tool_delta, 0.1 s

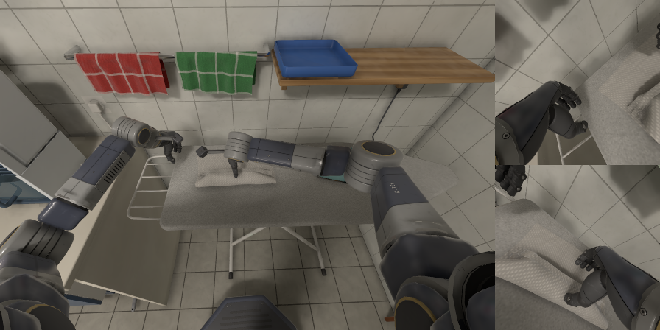R -45 562 465, 0 100 0, -7 0 100, 64, tips 15 7 124, 21 86 125, 4 86 126, -12 87 122, -27 89 109. L -269 542 501, 0 100 0, -11 0 -99, 36, tips 15 -21 124, 21 -72 125, 4 -73 125, -12 -73 122, -27 -75 109. Base. Camera 1494, 0 77 64, 100 0 0

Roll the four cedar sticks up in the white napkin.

R500507502500500500499t500500500i500500500m500500500r500500500l500500500 L500500500500500500501t500500500i500500500m500499500r500500500l500500500 B500500500
